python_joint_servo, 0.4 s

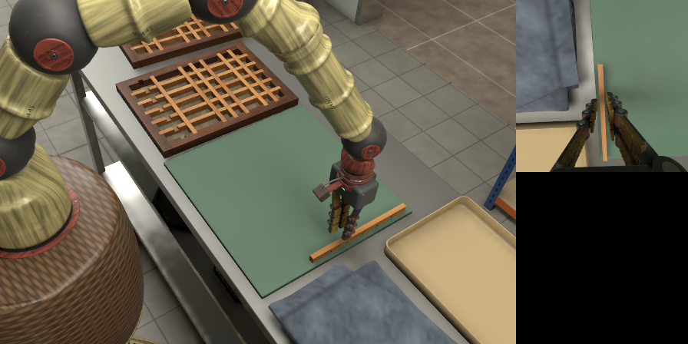R joints 39 39 27 82 1 32 -23, 499 -372 81, 0 -1 -100, 30 95 0, 18. Torso joints 368. Base. Camera -196 -665 1056, 53 41 -74, 64 -77 3
arm.servo_j([0.687, 0.674, 0.480, 1.430, 0.014, 0.566, -0.393])
arm.gripper.move(0.018)
torso.move(0.368)
base.move(0.000, 0.000, 0.000)

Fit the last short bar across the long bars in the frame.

arm.servo_j([0.695, 0.705, 0.508, 1.430, 0.015, 0.509, -0.403])
